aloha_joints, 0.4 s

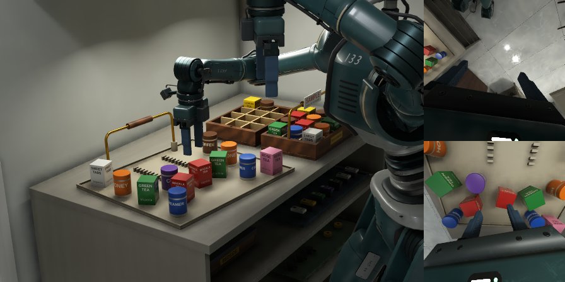R joints 61 48 -58 103 -106 104 78, 457 -241 126, -1 0 -100, -50 -87 1, 53. L joints 148 57 -107 106 -51 111 -128, 334 269 437, 0 0 -100, 0 100 0, 110. Torso joints 434. Base. Camera 505 1489 776, -5 -94 -35, -100 7 -3
[2.582, 0.987, -1.876, 1.855, -0.882, 1.943, -2.227, 1.00, 1.073, 0.831, -1.021, 1.798, -1.854, 1.808, 1.366, 0.49, 0.434, 0.000, 0.000, 0.000]

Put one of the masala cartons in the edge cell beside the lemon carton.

[2.582, 0.986, -1.876, 1.855, -0.881, 1.942, -2.226, 1.00, 1.104, 0.627, -1.083, 1.641, -1.933, 1.781, 1.394, 0.49, 0.434, 0.000, 0.000, 0.000]
